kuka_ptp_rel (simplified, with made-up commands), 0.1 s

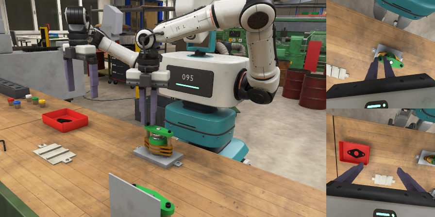R joints 134 55 -106 102 -61 105 -134, 401 -290 177, 0 0 -100, -1 100 0, 128. L joints 142 6 -116 99 141 -72 100, 349 -16 116, 0 0 -100, -46 89 0, 19. Torso joints 253. Base. Camera 934 496 418, -75 -58 -32, -62 79 2

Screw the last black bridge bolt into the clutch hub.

L: PTP_REL {A1 -0.01, A2 -0.03, A3 0.00, A4 -0.04, A5 0.03, A6 0.05, A7 0.23}
L: GRIP(0.4)
